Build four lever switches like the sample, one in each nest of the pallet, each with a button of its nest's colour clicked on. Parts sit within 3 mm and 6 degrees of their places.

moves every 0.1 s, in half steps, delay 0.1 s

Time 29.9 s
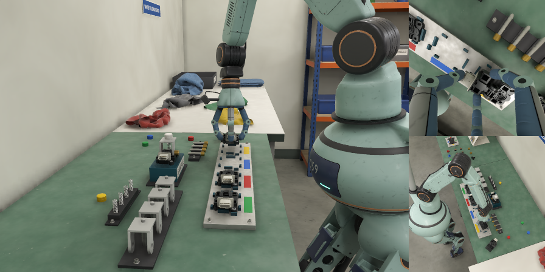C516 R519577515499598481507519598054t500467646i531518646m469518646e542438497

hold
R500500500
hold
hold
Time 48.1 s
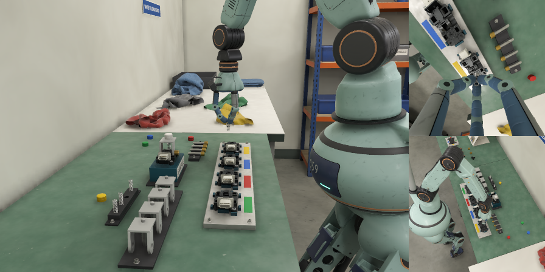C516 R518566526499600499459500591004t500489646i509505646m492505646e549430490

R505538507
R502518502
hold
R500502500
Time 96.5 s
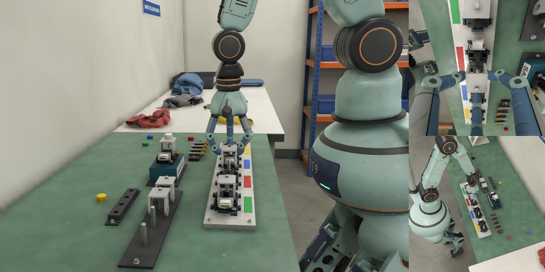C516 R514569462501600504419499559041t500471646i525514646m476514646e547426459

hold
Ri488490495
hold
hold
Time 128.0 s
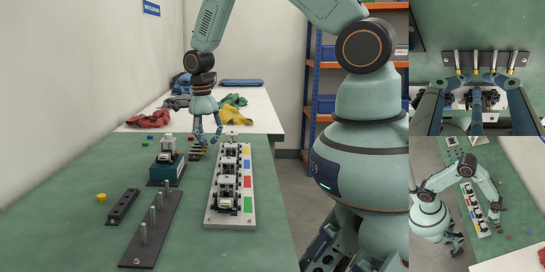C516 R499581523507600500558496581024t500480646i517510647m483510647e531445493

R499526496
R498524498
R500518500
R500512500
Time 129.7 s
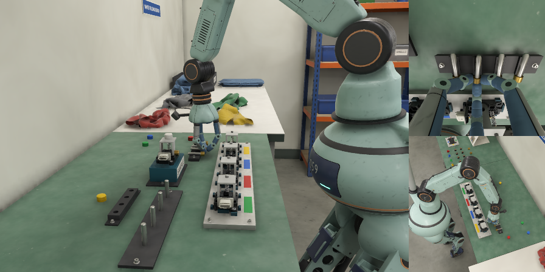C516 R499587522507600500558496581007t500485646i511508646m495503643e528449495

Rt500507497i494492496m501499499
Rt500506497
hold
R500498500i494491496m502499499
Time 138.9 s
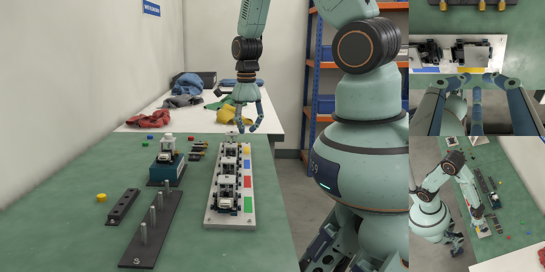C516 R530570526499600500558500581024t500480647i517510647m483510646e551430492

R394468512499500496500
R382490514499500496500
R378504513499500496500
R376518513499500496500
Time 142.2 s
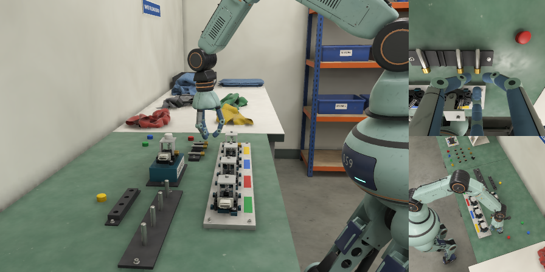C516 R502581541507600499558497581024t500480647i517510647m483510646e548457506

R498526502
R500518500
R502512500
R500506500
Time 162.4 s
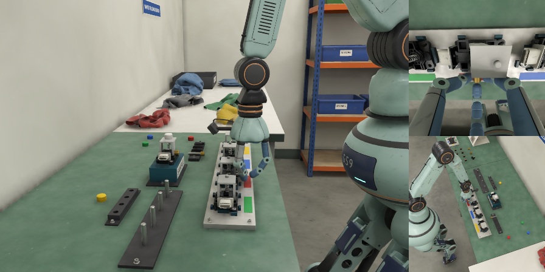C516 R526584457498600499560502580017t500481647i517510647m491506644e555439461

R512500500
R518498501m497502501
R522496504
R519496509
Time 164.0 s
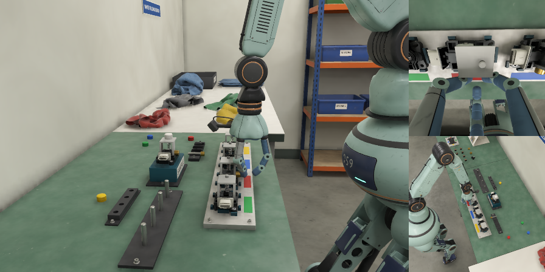C516 R526583461498600499559502580021t500482646i516509647m484509647e555439464

R502484500t500497500i501501500m499501500
R499460504t500499500
R492436513
R480422535500500498500
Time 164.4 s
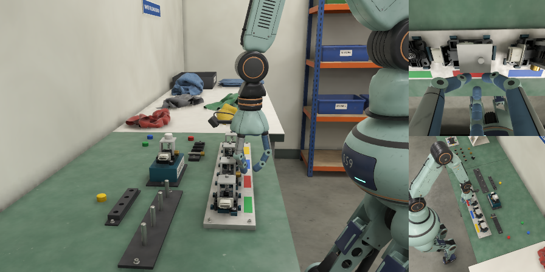C516 R526579462498600499560502580024t500480647i517510647m483510647e559435464

R467424561501498496500
R455442584499498494500
R444464598
R441486603501500496500
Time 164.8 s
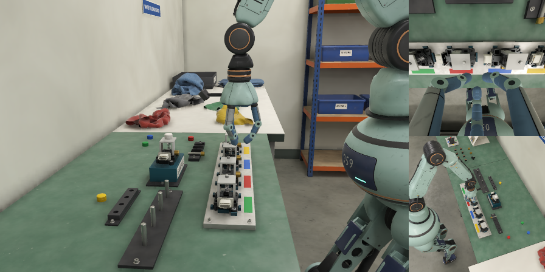C516 R520564474500600499559500581024t500480647i517510647m483510647e567429470

R441500607501500494500
R443516606501498494500
R446532602501498496500
R455554584501500496500
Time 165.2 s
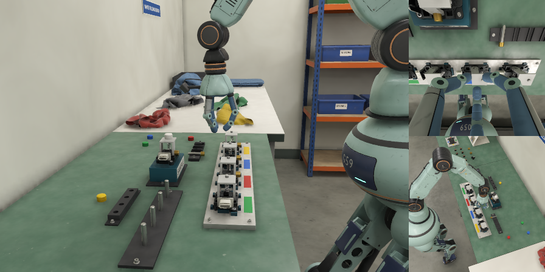C516 R507563497505600499558498581024t500480647i517510647m483510647e559436481

R464568567
R477568541
R489558518502500500500
R497538506
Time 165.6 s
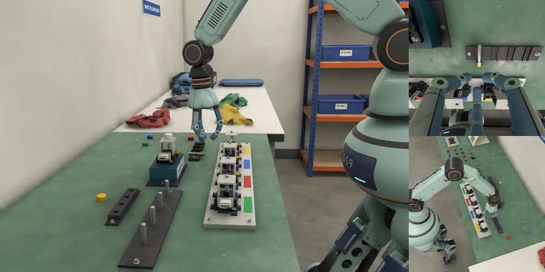C516 R499576512507600498558497581024t500480647i517510647m483510647e549449490

R500518500
hold
hold
hold
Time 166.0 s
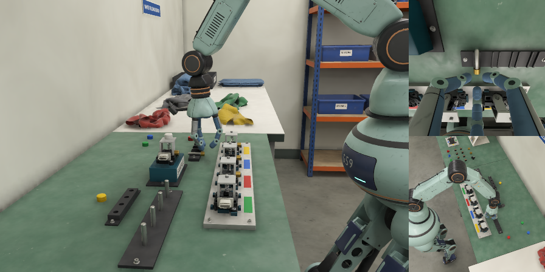C516 R499581512507600499558497581024t500480647i517510647m483510647e546452491

hold
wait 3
R500512500500498500500
R500522500
R500526500
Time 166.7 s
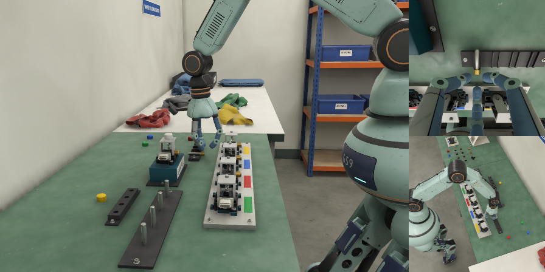C516 R499582512507600499558497581024t500480647i517510647m483510647e546453491

R500524500
R500518500
R500512500
R500506500
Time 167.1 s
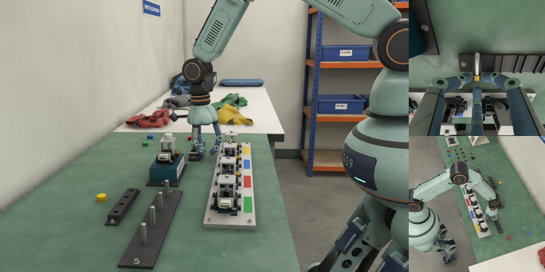C516 R499587512507600499558497582024t500480647i517510647m483510647e544456492

hold
Rt500505500i495497500m504497500
hold
Rt500505500m504497500
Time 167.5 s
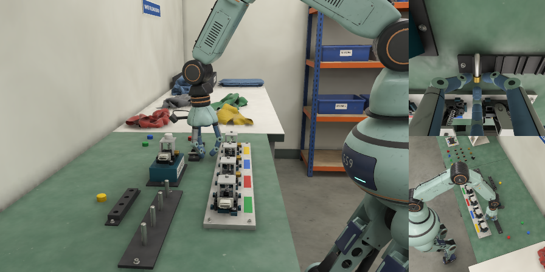C516 R499587512507600499558497582023t500481647i517510647m483510647e543456492

Rm505497500
Rt500503498i496497497m503498498
Rt500507497i491494495m508496496
Rt500510495i486491492m511494493
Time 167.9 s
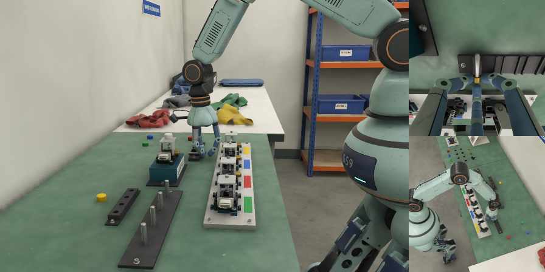C516 R499587512507600499558497582014t500484647i514509647m489507647e543456492

Rt500510495i487491492m510494494
Rt500510495i487490492
Ri488489492
Rt500508496i490490494m502499499
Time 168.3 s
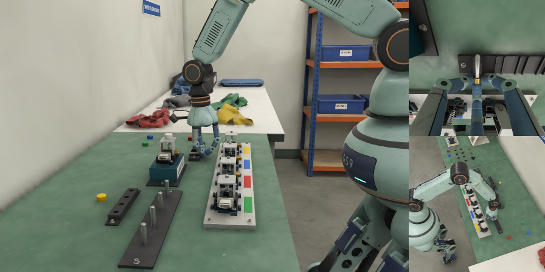C516 R499587512507600499558497582006t500486646i512509646m496503642e543456492

Rt500507497i492491495m501500500
hold
hold
R500496500
R500486500
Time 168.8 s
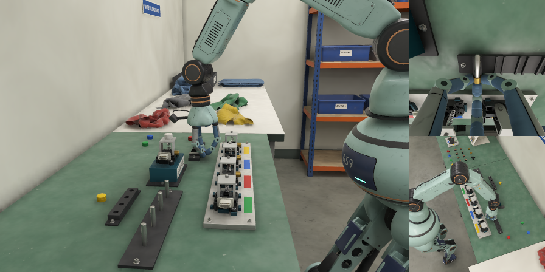C516 R499587512507600499558497582007t500486646i512509646m495503643e543456492

R500462498
R504436490i492490495
R509416473
R518414452500500500500
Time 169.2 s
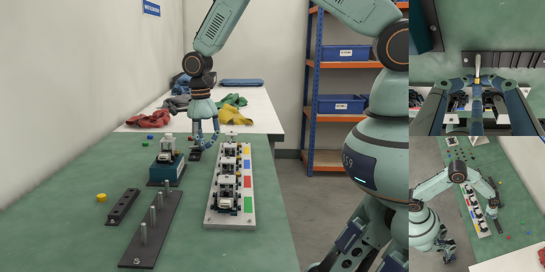C516 R499579512507600499558497582007t500486646i512509646m495503643e547451490

R527426428t500509496i491489494m503499498
R534448409500500502500i490488493m504498497
R536470397t500510495i489487492m505497496
R539486391500502502500
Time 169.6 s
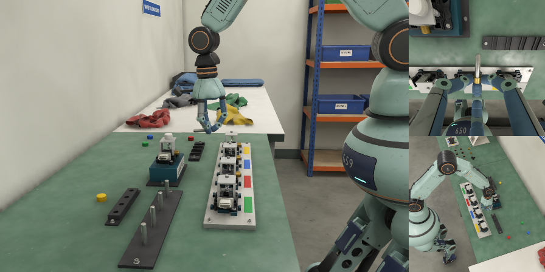C516 R504564497505600500558497582007t500486646i512509646m496503642e557437481

R539496391m504498498
R541498391i490487492
R542500389500500502500
R540500389
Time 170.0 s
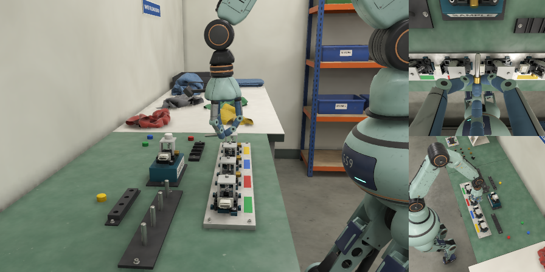C516 R513562473504600500559498581006t500486646i512508646m496502642e564431470

R540500389
R541500393498502502500
R541500391
R538504397500500502500i490486492m503499498
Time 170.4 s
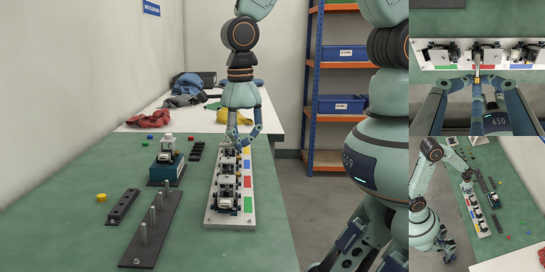C516 R522562449502600500559499581006t500486646i512508646m496502642e569428460

R532520410500500502500
R527540428
R517564450
R509580469498500502500
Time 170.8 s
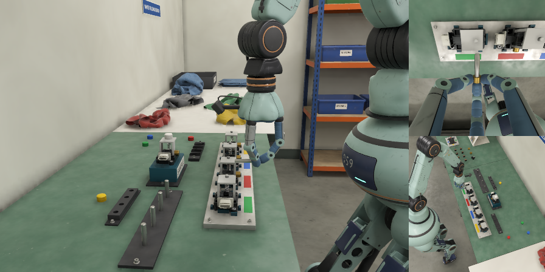C516 R530566429501600501559499581006t500486646i512508646m496502642e570430450

R507576485
R503558494
R500532498
R500516500
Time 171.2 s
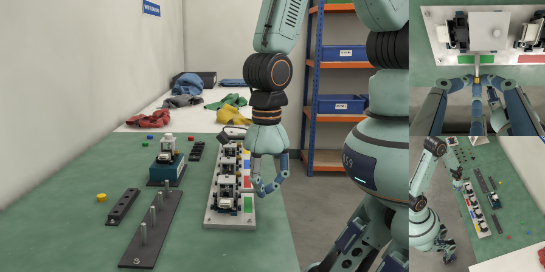C516 R531582425500600500559500581006t500486646i512508646m496502642e560439443

R500506500
hold
hold
hold
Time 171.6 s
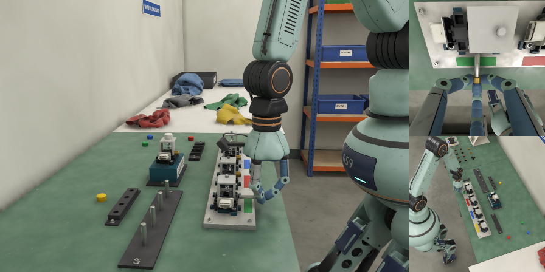C516 R531584425500600499559500581006t500486646i512508646m496502642e559441442

Rt500511495i490486492m502500499
hold
hold
R496498499
R492496499
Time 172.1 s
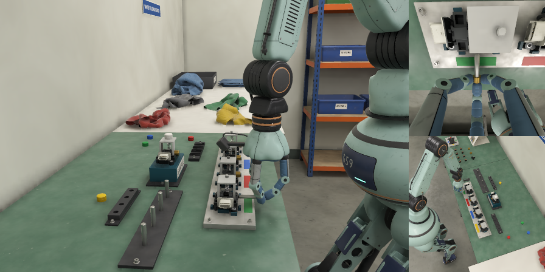C516 R531584425500600499559500581006t500486646i512508646m496503642e559441443

R490496500
R489498502500498500500
hold
R496502501
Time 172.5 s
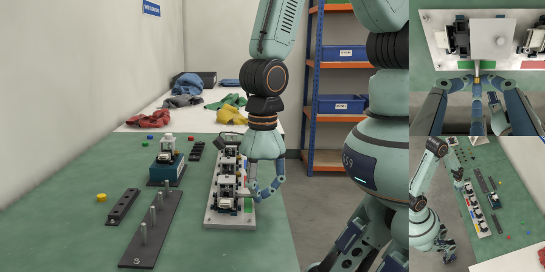C516 R529583425500600499559500581006t500486646i512508646m496503642e558441443

R494504501
R494504501
R494502501
R494498501
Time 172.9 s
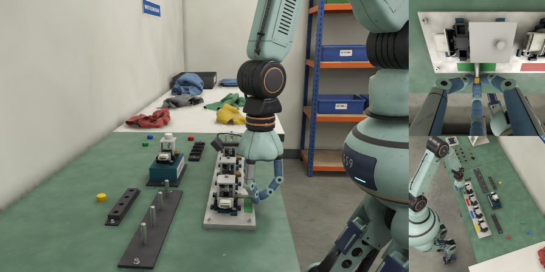C516 R528584425500600500558500581006t500486646i512508646m496503642e558442443

R492498501
R492500501
hold
R498500500
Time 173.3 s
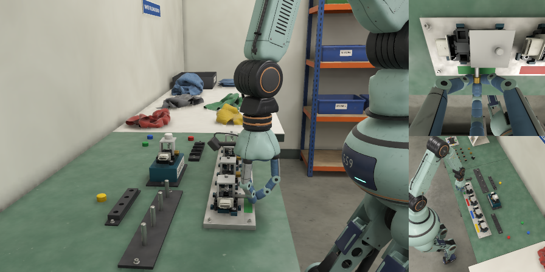C516 R526584425500600499558500581006t500486646i512508646m496503642e557442443

hold
hold
R496498501m501499499
R492498501
R490500500
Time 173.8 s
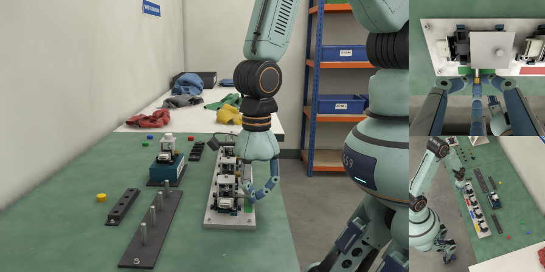C516 R526584425500600500558500581006t500486646i512508646m496503642e557442443

R488500500
R490500500
R492500501t500509496i491491495
R496500501t500503499i497496499m501500500
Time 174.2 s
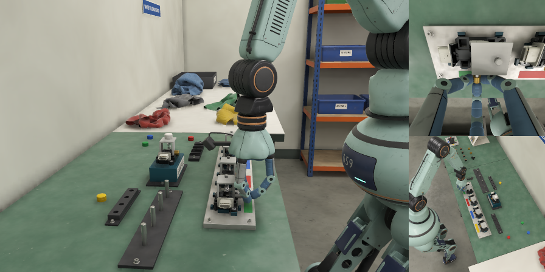C516 R524584425500600500558500581006t500486646i512508646m496502642e556443444

Rt500499500i501500500m499501500
Rt500497500i503501500m497502500
Rt500497500i503501499m496502500
hold
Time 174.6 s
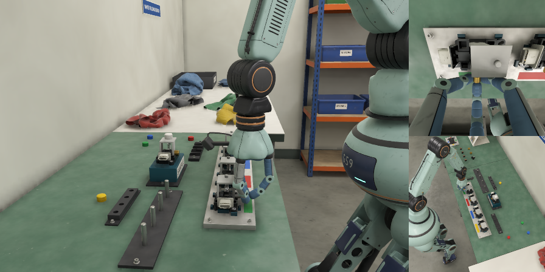C516 R523584425500600500558500581010t500484647i514509647m495503642e556443444

hold
Rm495503502
Rm494503503
R506500499t500499500m493504504
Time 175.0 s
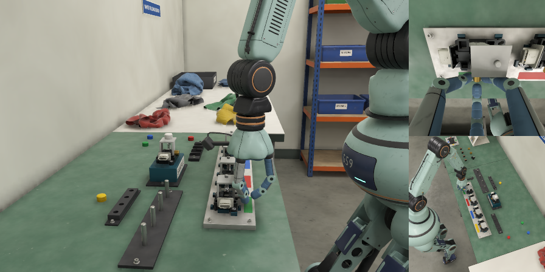C516 R523584425500600500558500581015t500482647i516509646m491505643e556443444

R512500500
R518498501
R522498504
R519498509m499501500
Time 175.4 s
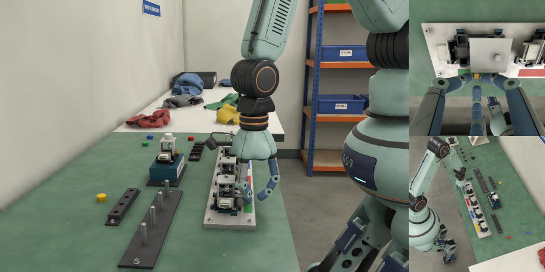C516 R525583425500600500558500581021t500481647i516509646m485509646e557442444

R511498516
R499500516
R492500513i501500500
R480500509
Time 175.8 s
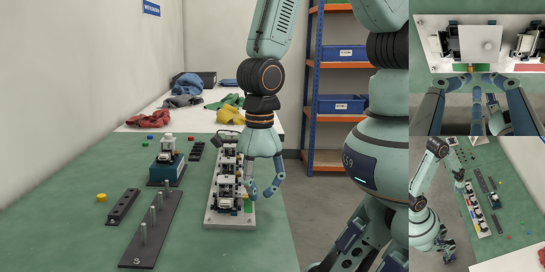C516 R528583428500600499558501581021t500481647i516509646m484509646e558441445

R475500506
R477502502
R486500502
hold
